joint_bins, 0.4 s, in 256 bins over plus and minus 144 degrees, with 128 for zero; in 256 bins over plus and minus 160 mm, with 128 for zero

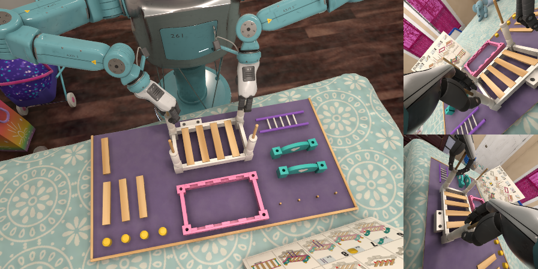R joints 135 52 -113 133 77 -48 40, 476 -117 166, 0 -1 -100, 68 73 -1, 17, tips 15 31 124, 24 63 125, 6 63 125. L joints 140 37 -115 138 65 -72 101, 476 117 166, 0 1 -100, -100 8 0, 17, tips 16 -31 124, 24 -62 125, 7 -63 125. Torso joints 121. Base. Camera 916 -66 876, -45 5 -89, 18 98 -3

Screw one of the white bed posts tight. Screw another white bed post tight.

126 119 132 132 118 105 172 7 128 128 128 128 128 128 128 128 128 129 138 124 124 138 150 83 5 128 128 128 128 128 128 128 128 128 128 128 128 128
